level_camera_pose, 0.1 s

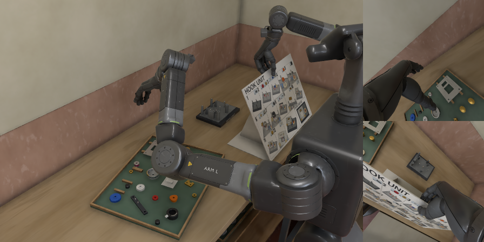R 347 596 1245, 39 87 -31, -68 49 54, 11, tips 15 34 124, 21 60 125, 4 60 126, -12 60 122, -28 62 110. L -96 613 1033, 0 100 0, 78 0 -63, 96, tips 15 12 123, 21 -106 124, 4 -106 125, -13 -107 122, -28 -104 102. Base. Camera 845, -1 55 84, 100 1 0
R587649561539587469432549554011t500500500i500500500m500500500r500500500l500500500 L476653508500600500578500437096t500500500i500500500m500500500r500500500l500500500 B500500500

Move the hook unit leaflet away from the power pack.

R587649561539587469432550554003t500503500i500495500m500494500r500495500l500494500
